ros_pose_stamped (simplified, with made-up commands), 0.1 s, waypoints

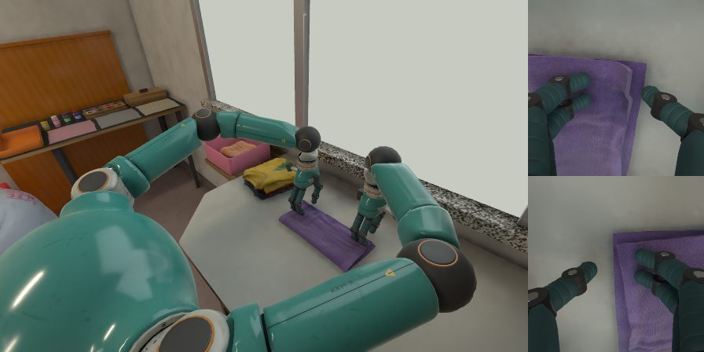R 624 -158 30, -1 1 -100, -100 1 1, 37, tips 0 -28 145, 12 26 147, -12 26 147. L 598 44 30, 0 -1 -100, 100 0 0, 50, tips 0 34 145, 12 -33 147, -12 -33 146. Base. Camera 105 -401 598, 50 66 -56, 77 -64 -8
right_pose: {position: {x: 0.6239, y: -0.1576, z: 0.0301}, orientation: {x: 0.702, y: -0.712, z: -0.008, w: 0.001}}
right_gripper: {position: 0.0368}
right_thumb: {thumb_x: 0.0000, thumb_y: -0.0277, thumb_z: 0.1454}
right_index: {index_x: 0.0115, index_y: 0.0261, index_z: 0.1470}
right_middle: {middle_x: -0.0115, middle_y: 0.0261, middle_z: 0.1467}
left_pose: {position: {x: 0.5983, y: 0.0435, z: 0.0300}, orientation: {x: 0.707, y: 0.707, z: -0.001, w: 0.002}}
left_gripper: {position: 0.0502}
left_thumb: {thumb_x: 0.0000, thumb_y: 0.0344, thumb_z: 0.1454}
left_index: {index_x: 0.0115, index_y: -0.0329, index_z: 0.1465}
left_middle: {middle_x: -0.0115, middle_y: -0.0330, middle_z: 0.1465}
base: {forward: 0.0000, left: 0.0000, turn_left: 0.000}

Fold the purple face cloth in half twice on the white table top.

right_pose: {position: {x: 0.6261, y: -0.1577, z: 0.0301}, orientation: {x: 0.702, y: -0.712, z: -0.007, w: 0.000}}
right_gripper: {position: 0.0442}
right_thumb: {thumb_x: 0.0000, thumb_y: -0.0317, thumb_z: 0.1454}
right_index: {index_x: 0.0115, index_y: 0.0311, index_z: 0.1470}
right_middle: {middle_x: -0.0115, middle_y: 0.0312, middle_z: 0.1467}
left_pose: {position: {x: 0.6019, y: 0.0438, z: 0.0300}, orientation: {x: 0.707, y: 0.708, z: -0.002, w: 0.000}}
left_gripper: {position: 0.0598}
left_thumb: {thumb_x: 0.0000, thumb_y: 0.0404, thumb_z: 0.1454}
left_index: {index_x: 0.0115, index_y: -0.0389, index_z: 0.1465}
left_middle: {middle_x: -0.0115, middle_y: -0.0390, middle_z: 0.1465}
base: {forward: 0.0000, left: -0.0004, turn_left: 0.000}
